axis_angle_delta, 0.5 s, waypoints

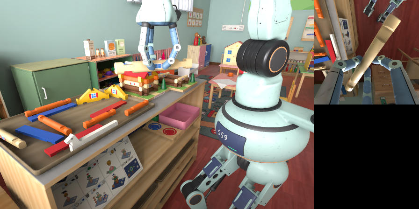R 365 3 1114, 0 1 -100, 0 100 1, 25, tips 0 -20 149, 18 11 146, -17 12 145. Base. Camera 549 421 1197, -38 -84 -40, -91 41 1

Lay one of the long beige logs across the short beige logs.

position: 0.0 0.0 0.0; rotation: -1.00 -0.01 0.04 0.1; gripper: 1.0; thumb: 0.0 2.8 -1.5; index: -0.7 -1.8 -0.7; middle: 0.6 -1.8 -0.7
base: 5.4 -1.1 -17.5
